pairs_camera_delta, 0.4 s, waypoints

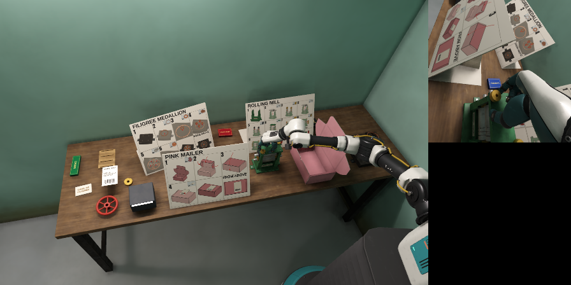R 269 40 1451, -4 63 78, -95 -25 16, 20, tips 16 26 125, 16 78 127, 7 44 74, -10 41 65, -21 39 60. Base. Camera 1319, 3 -63 -77

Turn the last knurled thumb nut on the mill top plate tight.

position x=-39 y=+10 z=-7 rotation rx=-0.4 ry=+0.3 rz=+0.1 grip=-4 thumb thumb_x=-1 thumb_y=-1 thumb_z=+0 index index_x=-1 index_y=-10 index_z=-1 middle middle_x=+0 middle_y=+0 middle_z=-1 ring ring_x=+0 ring_y=+0 ring_z=+0 little little_x=+0 little_y=+0 little_z=+0 | base forward=+0 left=-1 turn_left=-0.2
